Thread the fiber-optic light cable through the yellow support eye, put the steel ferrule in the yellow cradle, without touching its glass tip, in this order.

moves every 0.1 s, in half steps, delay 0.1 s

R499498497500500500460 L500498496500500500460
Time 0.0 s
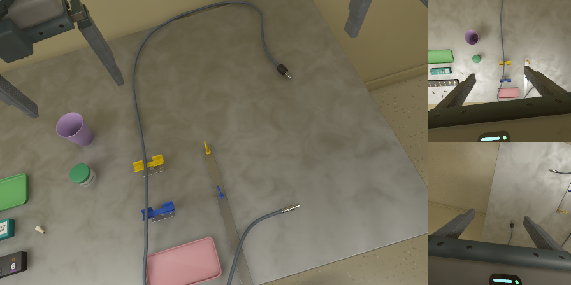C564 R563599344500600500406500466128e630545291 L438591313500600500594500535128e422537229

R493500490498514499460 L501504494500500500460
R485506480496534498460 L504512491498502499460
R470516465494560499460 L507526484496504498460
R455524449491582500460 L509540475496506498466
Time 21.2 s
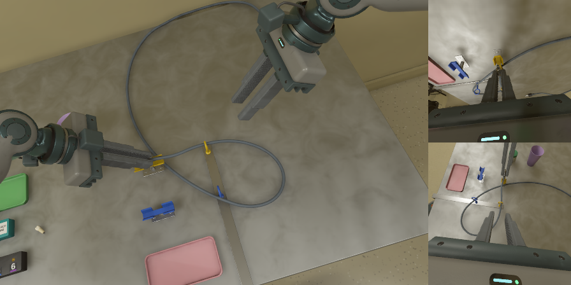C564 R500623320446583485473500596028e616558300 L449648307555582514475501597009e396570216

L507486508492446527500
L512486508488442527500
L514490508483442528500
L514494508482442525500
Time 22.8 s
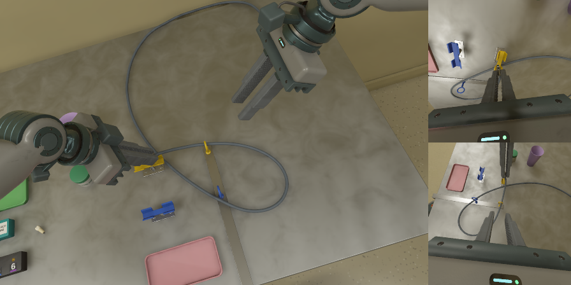C564 R500623320446583485473500596028e616558300 L450647308539589523450500587009e397563215

L494504493510542478500
L498500495507530485500
L499498497503516493500
hold
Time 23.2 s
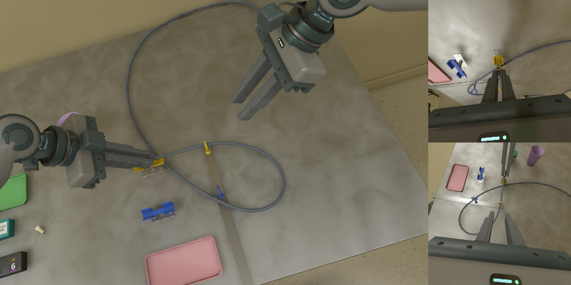C564 R500624320446583485473500596028e616558300 L449648307554582516472500596009e394573214

L503498499501502498500
L503498499
hold
hold
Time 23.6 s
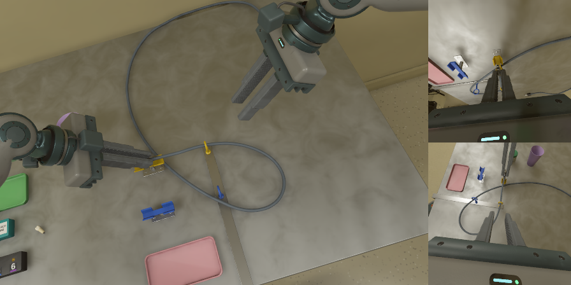C564 R500623320446583485473500596028e616558300 L449648307556582516474499597009e394574215

hold
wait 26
L501506498501500498500
L501516498500500496500
L502520496501500494500
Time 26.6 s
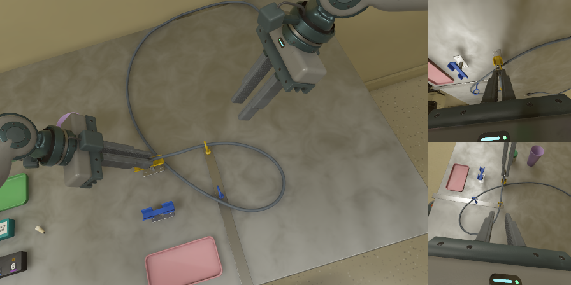C564 R500623320446583485473500596028e616558300 L449649307556581516474500597009e394575215

L502516496501500492500
hold
L501502498501500498515
L503500499
